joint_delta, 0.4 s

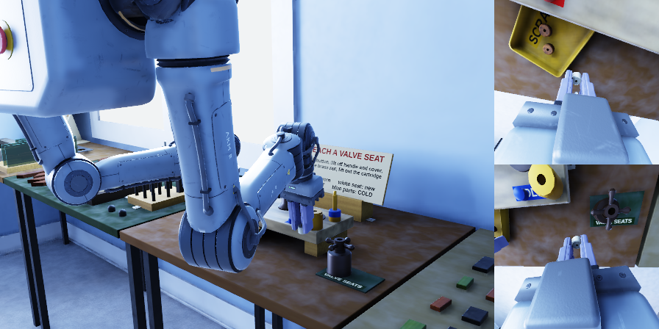R joints 4 -2 -16 103 0 -93 17, 480 -114 118, 23 7 -97, 1 -100 -7, 18. L joints 11 -3 -19 86 10 -93 9, 497 110 68, 8 -2 -100, 0 -100 2, 18. Torso joints 601. Base. Camera -368 -667 496, 75 62 -23, 63 -77 -4

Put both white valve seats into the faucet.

R500501501501500499500490 L500499500500500501500490 B514603455
